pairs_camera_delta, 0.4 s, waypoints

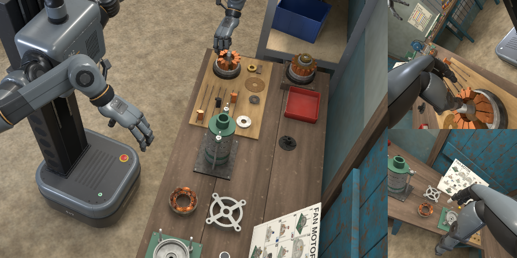R -177 6 1180, -6 60 80, 91 36 -20, 96, tips 17 -13 122, 29 106 123, 6 107 125, -18 107 121. L 120 -329 1754, 8 74 67, 52 -60 60, 22, tips 17 -18 124, 26 -70 125, 6 -44 75, -13 -40 67. Base. Camera 2143, 5 -60 -80

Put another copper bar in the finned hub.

R: position x=+0 y=+0 z=+0 | L: position x=-46 y=+117 z=-93 rotation rx=+1.6 ry=-8.0 rz=-13.7 grip=-5 thumb thumb_x=+0 thumb_y=-5 thumb_z=+0 index index_x=+0 index_y=+0 index_z=+0 middle middle_x=+0 middle_y=+0 middle_z=-1 ring ring_x=+0 ring_y=+0 ring_z=+0 | base forward=+0 left=+0 turn_left=+0.0
